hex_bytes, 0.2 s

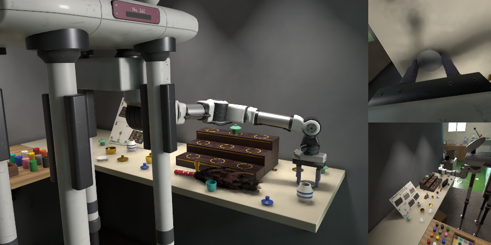R 471 471 1124, 0 100 0, -82 0 58, 56. Base. Camera 485, 0 20 98, 100 2 0

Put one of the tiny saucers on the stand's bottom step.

80480F7BA80080080093C800800800
